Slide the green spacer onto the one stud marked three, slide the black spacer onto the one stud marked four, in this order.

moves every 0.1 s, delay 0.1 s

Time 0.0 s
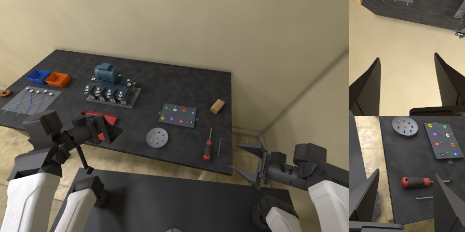C555 R550622293431558543541483590075 L446621320549543576413532538075

hold
L505501503499503501500
L513503508497507502500
L523509514494511504500
L532515519493514506487
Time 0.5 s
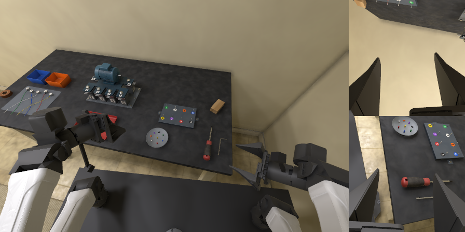C555 R550622293431558543541483590075 L449622321553546571415532543075

L538522523492515509500
L543528525491514512485
L546535526491511515500
L546541523492509517485
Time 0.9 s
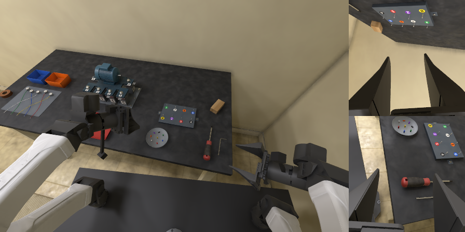C555 R550622293431558543541483590075 L464631330558560554421527555047

L543546520494506518500
L539551518495503519486
L533551516497501519500
L525545513498500517500
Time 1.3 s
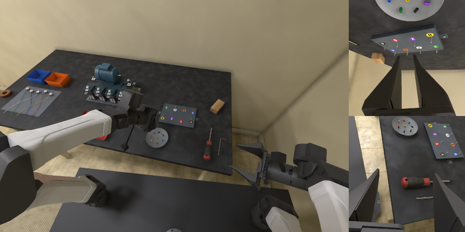C555 R550622293431558543541483590075 L479648338545577545420512559018

L518533510499500512500
L513522507500500508500
L509513504500500505500
hold
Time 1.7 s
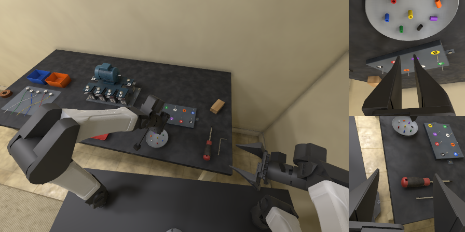C555 R550622293431558543541483590075 L485660341533584544419501559018

hold
L501500502
hold
L503504500500501500500
L503511498499503500500
L502518498499503500500
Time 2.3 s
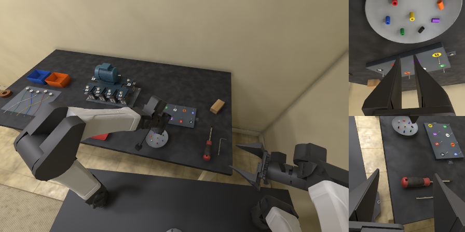C555 R550622293431558543541483590075 L486662341532584543420500559018

L502522496498504501500
L501521498
L501519499
L501515500499501500500
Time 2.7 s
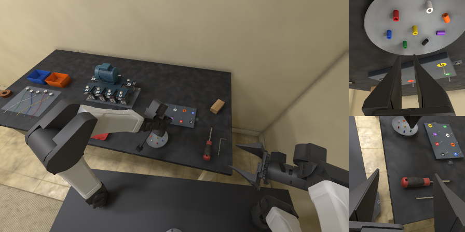C555 R550622293431558543541483590075 L487668340533585541422501562018

L501512499
L501509498
hold
hold
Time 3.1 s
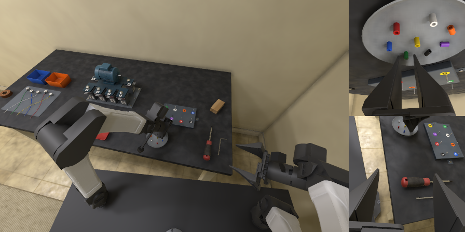C555 R550622293431558543541483590075 L487672341533585540422501562018

hold
L500502498499501500482
hold
hold
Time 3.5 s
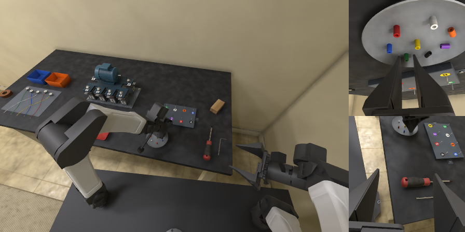C555 R550622293431558543541483590075 L487672341533585540422501562007

hold
L500502499
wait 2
L501491502501499500500
L501481507501498500500
L501473516501497500500
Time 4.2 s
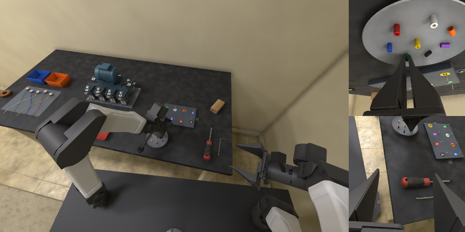C555 R550622293431558543541483590075 L487671341533585541421501562005

L503471525500496500500
L501473539500494500500
L499479551500493500500
L500488558500492501500
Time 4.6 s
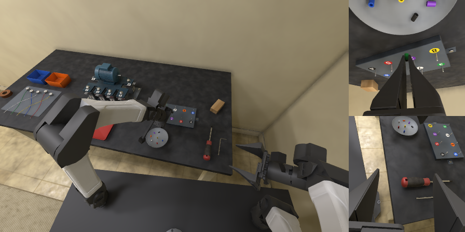C555 R550622293431558543541483590075 L487661352530585543418500557005

L502495559500493501500
L503501560499494501500
L501506559499494500500
L500511551499495500500
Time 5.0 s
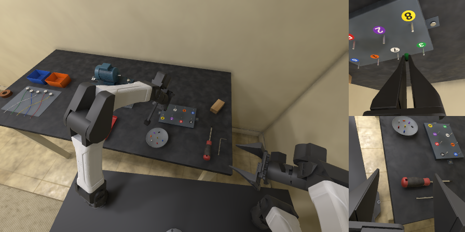C555 R550622293431558543541483590075 L489659375526585546413500550005

L500514541499496501500
L502514527499497501500
L502512516
L501508508
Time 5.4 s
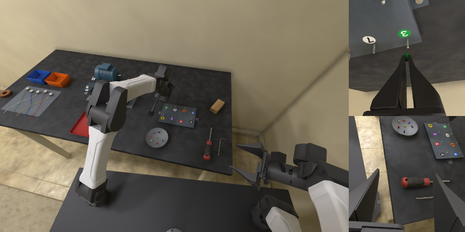C555 R550622292431558543541483590075 L489663389523585547411500546005

hold
hold
hold
L499503502
L500504503501500500500
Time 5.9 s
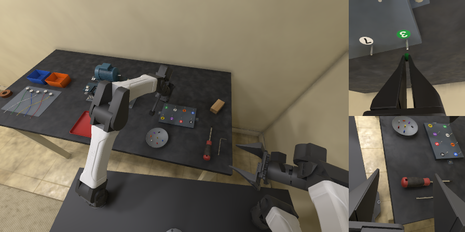C555 R550622293431558543541483590075 L490664390523585546411500546005

L501505503
L499506504
L498506502
hold
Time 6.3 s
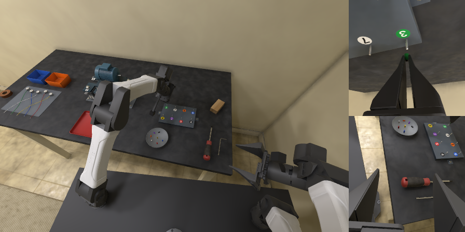C555 R550622293431558543541483590075 L490665391524585547411500546005

hold
hold
L498500500501501501508
L497500498501503502500
L496504497
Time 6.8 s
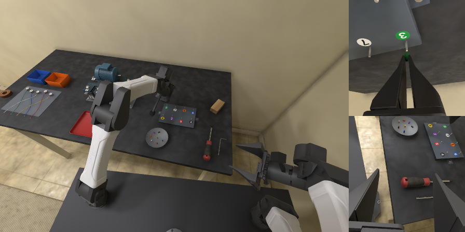C555 R550622293431558543541483590075 L490665391524585547412499547005

L497506497499501501500
L498506498499500501508
L498507498
L497507499
L497507499
L499508498
L499508498500500501500
L497509497499500501500
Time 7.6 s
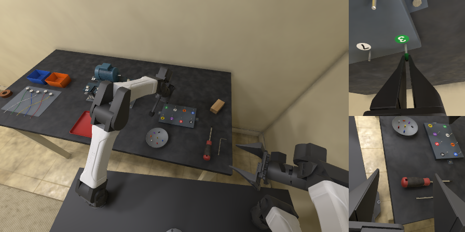C555 R550622293431558543541483590075 L490666391524585547412498548005

L495509495497500501500
L497507493
L496507492496500502500
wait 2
L497508495497500502500
L498509496497500501500
L497511498
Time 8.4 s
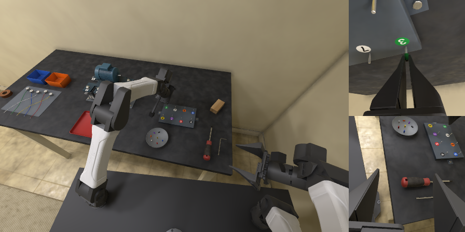C555 R550622293431558543541483590075 L490667390524585547412498548005

L500511497
L500510498
L499508500
L500506499
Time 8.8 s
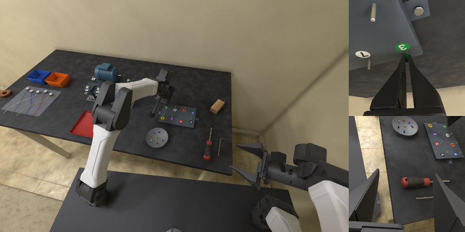C555 R550622293431558543541483590075 L490670390524585546412498548005

hold
hold
L499505499499500501513
hold
hold
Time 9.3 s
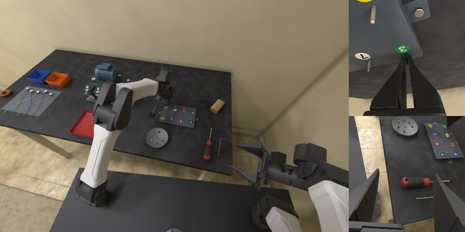C555 R550622293431558543541483590075 L490670390523586546412498548012

hold
L499500497499500500500
L498491493
L498480489
L495470490500500499500
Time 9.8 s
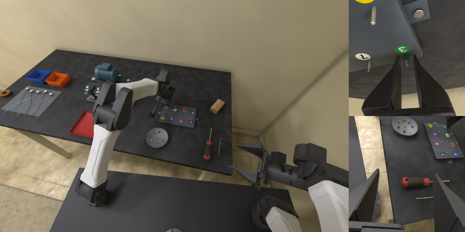C555 R550622293431558543541483590075 L490669390523586546412498548018

L497471493501501499500
L501481496
hold
hold
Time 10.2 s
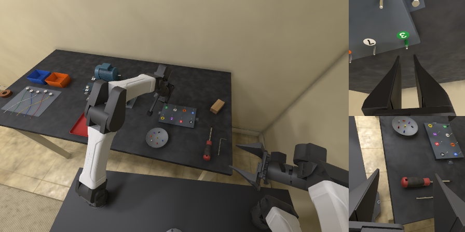C555 R550622293431558543541483590075 L489661387524586546413498548018

hold
L499494492501503498500
L497493483501506498500
L495493470502511497500
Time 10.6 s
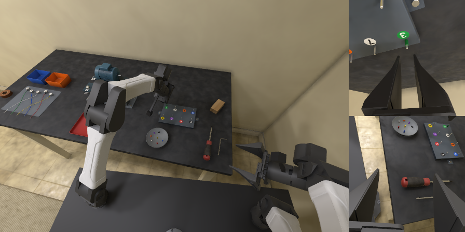C555 R550622292431558543541483590075 L488661386525586546413499549018

L490493462502514496500
L490495451503519494500
L489497446504522493497
L489501442505525492500
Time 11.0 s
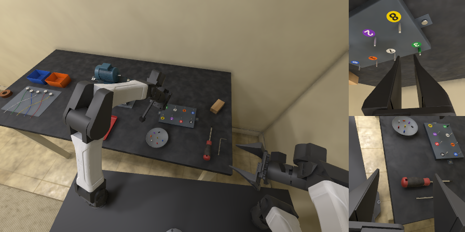C555 R550622293431558543541483590075 L485659372537583542423502564018

L490506442506526492500
L491512449507524492500
L493516460507520492500
L496515473506515493500
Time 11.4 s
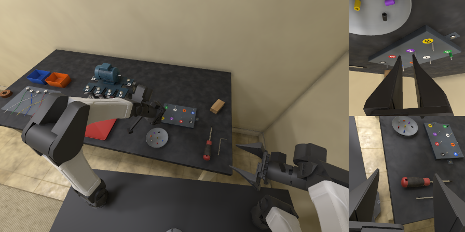C555 R550622293431558543541483590075 L482661352557576533447503585015

L498510484505510495500
L500504493
hold
hold
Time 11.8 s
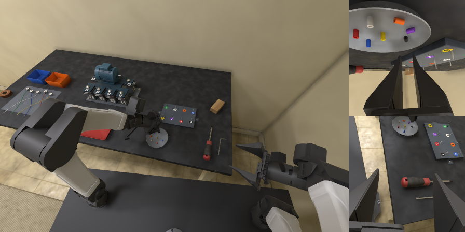C555 R550622293431558543541483590075 L481666344566570528460500592015

L499499500
L500500500
L500508498500500500500
L500516497499499501500
L499520498498498501500
L500518498
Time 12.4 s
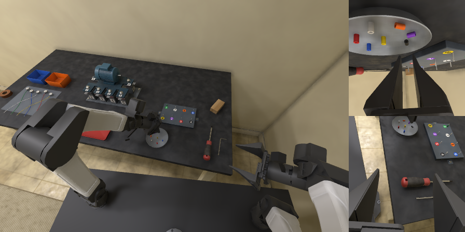C555 R550622293431558543541483590075 L481668344566570529460500592015

L500513499
L500510499
L501506500
hold
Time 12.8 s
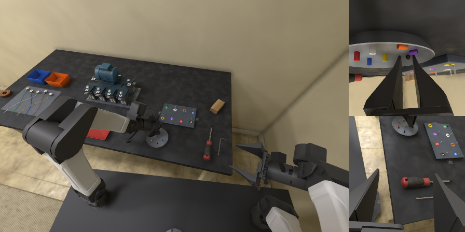C555 R550622293431558543541483590075 L481673344565570529459500591015

hold
hold
L498502496
L498499497499500500500
L499499499
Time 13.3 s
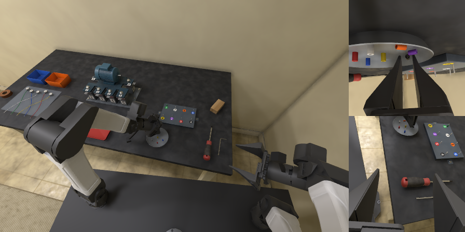C555 R550622293431558543541483590075 L481672345565569530459500591015

L500501503
L500503504
L499506502499500501500
hold
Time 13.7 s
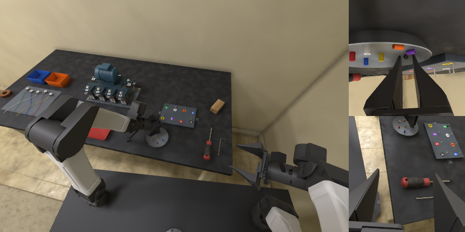C555 R550622292431558543541483590075 L481673346566569530459500591015

L498506498
hold
L497506497498500501500
hold
L498506496498500501485
hold
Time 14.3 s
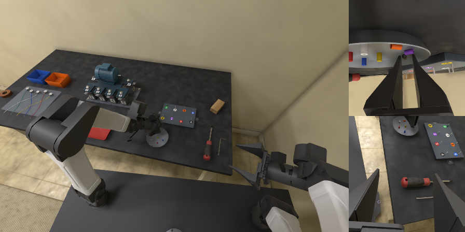C555 R550622293431558543541483590075 L481672346566569530459499591015

hold
hold
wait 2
L499497498497500505500
L501490499496501509500
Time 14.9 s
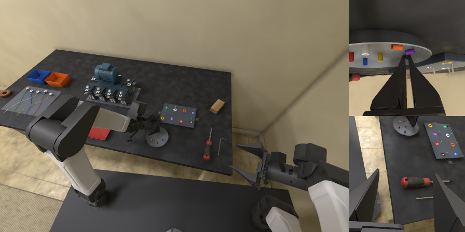C555 R550622293431558543541483590075 L481672346566569530459499591005

L500488499492502517500
L500491497489503524500
L500492497488506531500
L500495496488509536500
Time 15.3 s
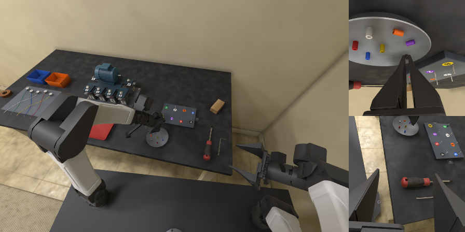C555 R550622293431558543541483590075 L481670345551583521461501592005

L499498495488512539500
L499500494488515540500
L498501494490517540500
L497502495491519538500
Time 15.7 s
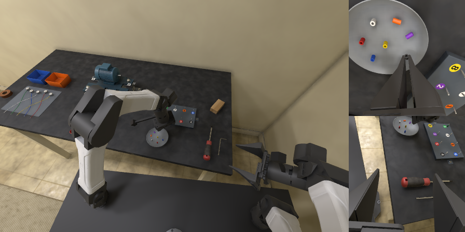C555 R550622293431558543541483590075 L481668344507600503474499597005

L497503497493518534500
L498503498495516529500
L499503499496513522500
L499503499497510516500
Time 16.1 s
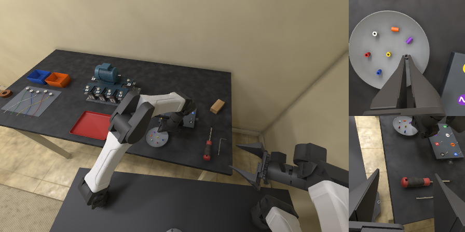C555 R550622293431558543541483590075 L480669343463593497497502600005

L500502500498506509500
hold
hold
L500501500500501501500
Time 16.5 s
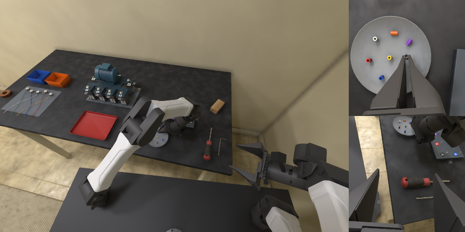C555 R550622293431558543541483590075 L480669343450587498505505600005

L500502500
L498507499499500501500
L497512499
L498512498
L499509498
